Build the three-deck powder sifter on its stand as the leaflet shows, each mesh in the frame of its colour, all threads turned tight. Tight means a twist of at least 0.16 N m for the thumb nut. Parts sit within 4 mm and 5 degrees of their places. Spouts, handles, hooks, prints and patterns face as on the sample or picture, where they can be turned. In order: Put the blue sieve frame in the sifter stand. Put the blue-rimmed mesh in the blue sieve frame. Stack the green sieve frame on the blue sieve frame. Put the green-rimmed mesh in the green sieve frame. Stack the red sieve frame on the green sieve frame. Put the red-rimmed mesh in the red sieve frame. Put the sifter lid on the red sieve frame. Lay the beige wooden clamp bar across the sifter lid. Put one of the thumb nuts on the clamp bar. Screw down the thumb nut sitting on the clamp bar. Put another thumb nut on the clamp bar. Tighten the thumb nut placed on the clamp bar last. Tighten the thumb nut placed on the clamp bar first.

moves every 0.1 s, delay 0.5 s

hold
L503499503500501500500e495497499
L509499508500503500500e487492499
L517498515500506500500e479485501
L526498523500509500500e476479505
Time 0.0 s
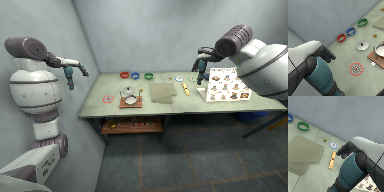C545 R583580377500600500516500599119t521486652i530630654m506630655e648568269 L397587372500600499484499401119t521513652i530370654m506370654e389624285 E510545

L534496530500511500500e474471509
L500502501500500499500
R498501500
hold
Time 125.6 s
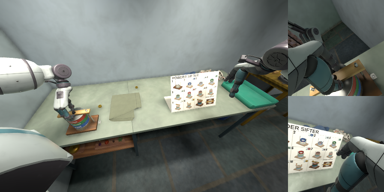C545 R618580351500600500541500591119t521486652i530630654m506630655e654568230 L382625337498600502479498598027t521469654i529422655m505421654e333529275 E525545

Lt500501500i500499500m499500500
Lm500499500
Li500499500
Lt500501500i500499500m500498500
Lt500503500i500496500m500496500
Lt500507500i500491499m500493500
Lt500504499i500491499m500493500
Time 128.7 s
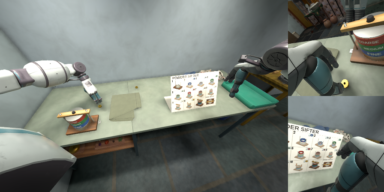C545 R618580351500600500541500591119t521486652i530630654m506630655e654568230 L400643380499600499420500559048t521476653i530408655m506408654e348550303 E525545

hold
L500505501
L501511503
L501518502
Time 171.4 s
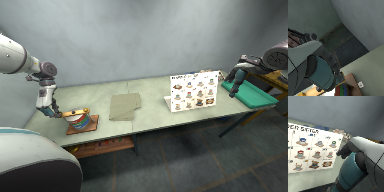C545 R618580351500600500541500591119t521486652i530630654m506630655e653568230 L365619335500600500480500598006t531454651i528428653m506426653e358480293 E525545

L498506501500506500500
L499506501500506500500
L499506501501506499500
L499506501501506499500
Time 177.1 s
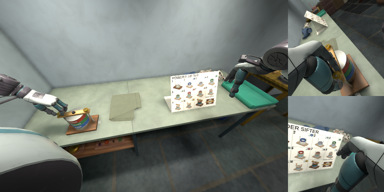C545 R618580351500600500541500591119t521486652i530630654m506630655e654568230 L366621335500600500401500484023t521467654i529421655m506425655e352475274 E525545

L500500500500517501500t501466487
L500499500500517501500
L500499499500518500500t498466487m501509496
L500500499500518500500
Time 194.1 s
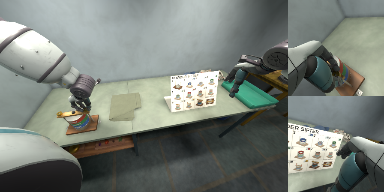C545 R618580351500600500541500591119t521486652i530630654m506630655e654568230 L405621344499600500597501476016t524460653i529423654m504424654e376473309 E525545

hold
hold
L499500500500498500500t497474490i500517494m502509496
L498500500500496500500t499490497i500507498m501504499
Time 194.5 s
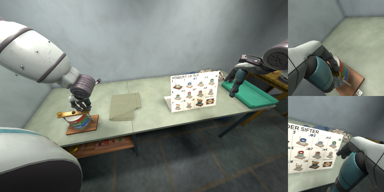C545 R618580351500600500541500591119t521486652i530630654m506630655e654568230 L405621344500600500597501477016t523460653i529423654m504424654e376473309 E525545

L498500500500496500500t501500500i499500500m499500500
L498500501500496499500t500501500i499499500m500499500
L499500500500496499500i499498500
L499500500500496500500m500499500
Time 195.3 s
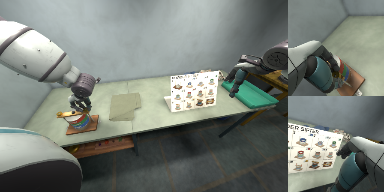C545 R618580351500600500541500591119t521486652i530630654m506630655e654568230 L405621344500600500599500483021t523464653i529422654m504422654e376474309 E525545

L499501501500455500500t499504500i500498500m501497500
L499500501499453500500t500500501i500502500m501499500
L499500500499453500500
L499500500499453499500
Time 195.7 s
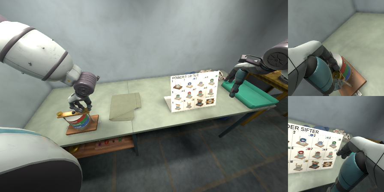C545 R618580351500600500541500591119t521486652i530630654m506630655e654568230 L404621344500600500600500499029t522467653i529417654m504417654e375475309 E525545

L499500499499453499500t500499500e485515495
L499500499499453499500
L499501499499454500500
L499501499499454500500
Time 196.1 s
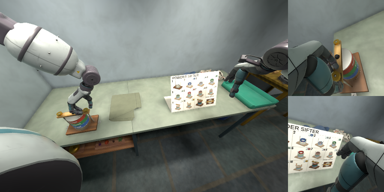C545 R618580351500600500541500591119t521486652i530630654m506630655e654568230 L404621344500600500582500557038t522472653i530413654m505413654e373481312 E525545

L499500499500453499500
L500500499500453499500
L500500499500453499500
L500500499499454499500
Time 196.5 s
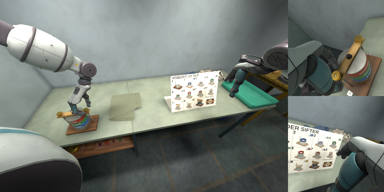C545 R618580351500600501541500591119t521486652i530630654m506630655e654568230 L404621343500600500530500595037t522471653i530413654m506413654e367487310 E525545

L500500500500454499500
L500500499500454500500
L500500499500453500500
L500500499500456499500
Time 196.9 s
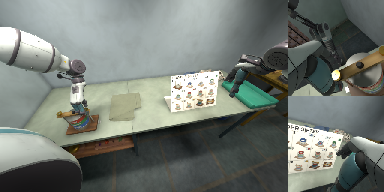C545 R618580351500600501541500591119t521486652i530630654m506630655e654568230 L404621343500600500466500594037t522471653i530413654m506413654e359490303 E525545

L500500499501471499500
L499500499
L500500500500498500500
hold
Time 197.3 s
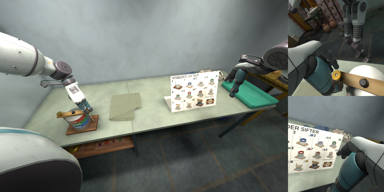C545 R618580351500600501541500591119t521486652i530630654m506630655e654568230 L404621343499600500416500555037t522471653i530413654m506413654e354487293 E525545

hold
hold
L499500499
hold
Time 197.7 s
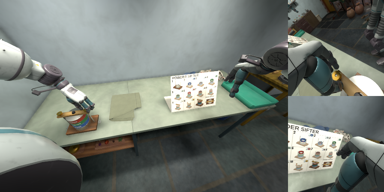C545 R618580351500600501541500591119t521486652i530630654m506630655e654568230 L404621343500600500403500524037t522471653i530413654m506413654e353482286 E525545

Lt500498500i500501500m500502500
L500500499t500495500i500503500m500505500
hold
L500499499500501500500t500496500i500503500m500505500
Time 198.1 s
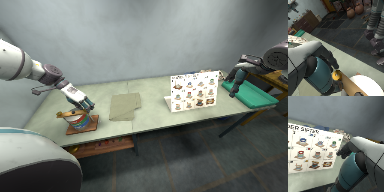C545 R618580351500600500541500591119t521486652i530630654m506630655e654568230 L404621343500600500403500523037t522471653i530413654m506413654e353482286 E525545

L500500499500503500500t500496500i500503500m500505500
L500500500500506500500i500503500m500505500
L500500500500510500500t499496500i500503500m500505500
L500500501500517500500t499501500i500503500m500499500
L499501500500523500500i500503501
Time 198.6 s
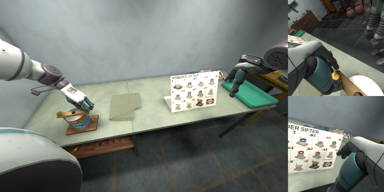C545 R618580351500600500541500591119t521486652i530630654m506630655e654568230 L404621342500600500403500524030t522467653i530416654m506417654e353482285 E525545

L499501500500526500500i500504501
L499500501500526500500t500497500i500501500m500501500
L500500501500525500500t501483496i500509497m500506498
L500500501500525501500t503470490i500518493m501511496
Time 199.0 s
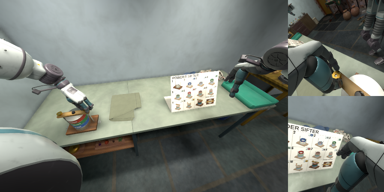C545 R618580351500600500541500591119t521486652i530630654m506630655e654568230 L404621342500600500405500531023t522464653i530419654m506421655e353483287 E525545

L500500501500525501500t504464485i499523490m501512495e508505517
L501500501500526501500i499521491
L501499500500526500500t501469489i499520493m501512496
L500499500500526500500t499468487i499523491m501512495
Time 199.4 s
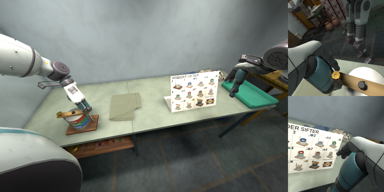C545 R618580351500600500541500591119t521486652i530630654m506630655e654568230 L403621342501600500421500561024t522465653i530420656m506420655e354487292 E525545

L500500499500525500500
L500500499500525501500t496468486
L500500499500526501500t495468486
L499500499500526501500
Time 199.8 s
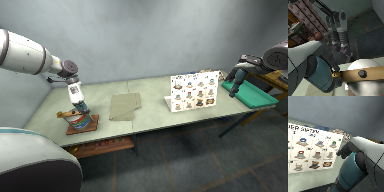C545 R618580351500600500541500591119t521486652i530630654m506630655e654568230 L403621343500600500447500585016t525459652i530422654m505423654e356489298 E525545

L499500499500526500500
L499500499500524500500t494468486
L499500499500519500500
L499500499500513501500t493468486
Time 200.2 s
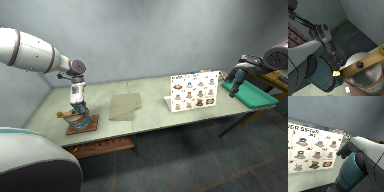C545 R618580351500600500541500591119t521486652i530630654m506630655e654568230 L404621343501600500480500598015t528459653i529422654m505425653e359491303 E525545

L499500499500510501500
L499500499500509500500t492468486
L499500500500497500500
Lt491468486
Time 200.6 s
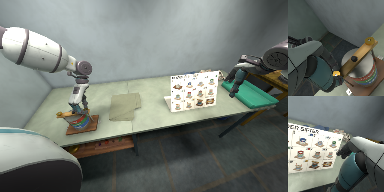C545 R618580351500600500541500591119t521486652i530630654m506630655e653568230 L404621343501600500514500599015t528459652i529422654m504425653e362490307 E525545

hold
L500500499
Lt493469487m503513495
L500501499500504500500
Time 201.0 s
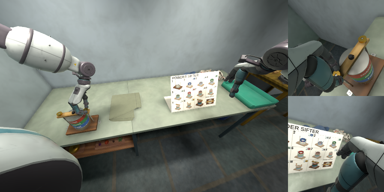C545 R618580351500600500541500591119t521486652i530630654m506630655e654568230 L404621343500600500530500596015t527459652i529422654m504425653e364489309 E525545

L500502499499510500500
L500503501500498500500t505474489i500519493m501512495
Lt505472488
hold
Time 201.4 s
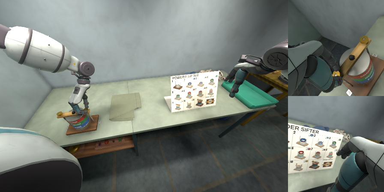C545 R618580351500600500541500591119t521486652i530630654m506630655e654568230 L404621344500600500524499597015t524458652i529422654m504424654e364490308 E525545

hold
hold
hold
L500501501500500500500
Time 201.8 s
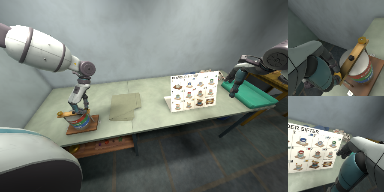C545 R618580351500600501541500591119t521486652i530630654m506630655e654568231 L404620344500600500528500596007t520453651i529427653m506424654e364489309 E525545

hold
hold
hold
L500500500500500500500
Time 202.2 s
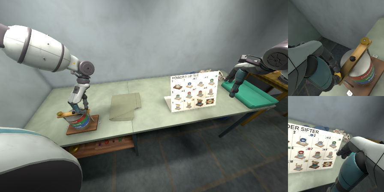C545 R618580351500600501541500591119t521486652i530630654m506630655e654568230 L404620343500600500524500597007t520453651i529427653m506424654e363489308 E525545

hold
hold
hold
L500502501500499499500t505473489
L500503502t504483494i500511496m500506497
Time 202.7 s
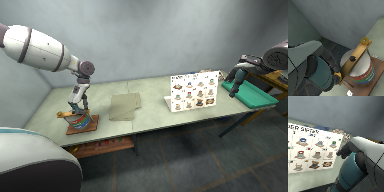C545 R618580351500600500541500591119t521486652i530630654m506630655e654568230 L404620343499600500524500597007t520453651i529427653m506424654e364489308 E525545

L500503502501498499500t502503500i500497500m500497499
Lt502517502i500488501m500490500
Lt502520502i500486501m500489500
L500503501500498500500t501522503i500486502m500490501
L500502500499492500500t500510501i500494501m500497500
L500500500499486500500t500501500i500499500
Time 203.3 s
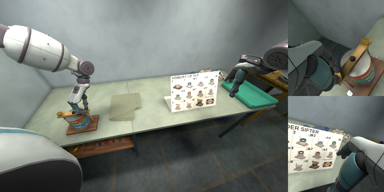C545 R618580351500600501541500591119t521486652i530630654m506630655e654568230 L404620343500600500523500597007t520453651i529427653m506424654e363489308 E525545

L500500499500479499500i500502500m500501500
L500500499500475499500
L499500499500482500500
Lt500499500
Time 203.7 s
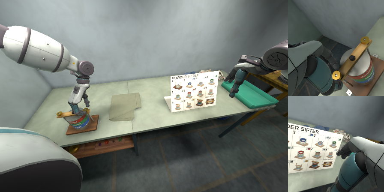C545 R618580351500600500541500591119t521486652i530630654m506630655e654568230 L404620344500600501521499598036t522470653i530413654m506413654e363490307 E525545

hold
hold
hold
hold
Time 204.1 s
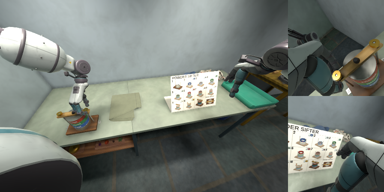C545 R618580351500600501541500591119t521486652i530630654m506630655e654568230 L404620343500600500495500600038t522472653i530413655m506413654e360491305 E525545

L500500499
hold
hold
hold
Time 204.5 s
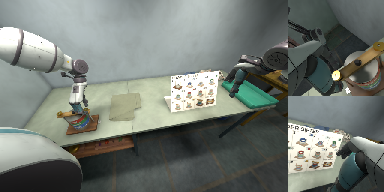C545 R618580351500600500541500591119t521486652i530630654m506630655e654568230 L404620343500600501489499599037t522471653i530413655m506413654e359491304 E525545

L500501500t500498500i500504500m500503500
L501502499t500496500i500506500m500505500
L501503499500501499500
L501502500500502499500t499496500i500506500m500505500
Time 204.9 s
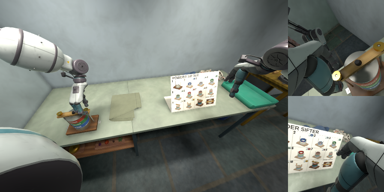C545 R618580351500600500541500591119t521486652i530630654m506630655e654568230 L404620343500600500489499599037t522471653i530413655m506413654e359491304 E525545

L500500500500504500500t499497500i500506500m500505500
L500500500500507501500t500497500i500501500m500505500
L500500501500511500500t500496500m500505500
L501500501500515500500t500501500m500505500
L500500501500517500500m500501500
